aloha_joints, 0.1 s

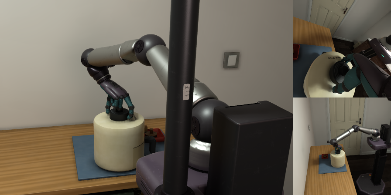R joints -7 71 22 37 -36 109 157, 635 69 221, 0 0 -100, -73 -68 0, 85, tips 14 -3 125, 23 97 126, 6 97 125, -10 40 61, -21 39 55. Torso joints 882. Base. Camera -693 472 778, 88 -34 -33, -35 -93 3
[-0.119, 1.236, 0.382, 0.645, -0.621, 1.901, 2.741, 0.88, 0.014, -0.003, 0.125, 0.023, 0.097, 0.126, 0.006, 0.097, 0.125, -0.010, 0.040, 0.061, -0.021, 0.039, 0.055, 0.882, 0.000, 0.000, 0.000]

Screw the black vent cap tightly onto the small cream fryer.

[-0.124, 1.207, 0.378, 0.705, -0.663, 1.853, 2.666, 0.89, 0.014, -0.003, 0.125, 0.023, 0.097, 0.126, 0.006, 0.097, 0.125, -0.010, 0.040, 0.062, -0.021, 0.039, 0.057, 0.882, 0.000, 0.000, 0.000]
